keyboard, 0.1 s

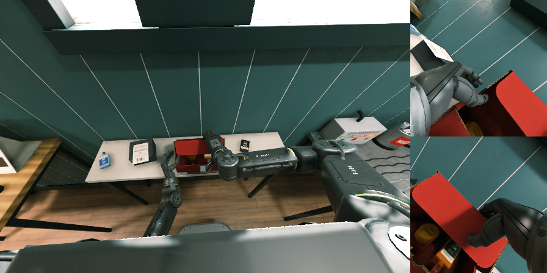R 10 514 341, -15 87 46, -27 -48 83, 46, tips 13 9 104, 18 68 106, 3 68 105, -10 69 102, -23 70 92. L -145 573 322, 46 -18 87, 89 11 -45, 24, tips 13 -21 104, 18 -58 105, 3 -58 105, -11 -58 102, -23 -60 92. Base. Head -4 53. Camera 1492, 0 80 60, 100 0 0

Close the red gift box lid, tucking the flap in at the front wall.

R> x15 thumb 0 1 1 L> a10 f1 s14 k1 q1 j3
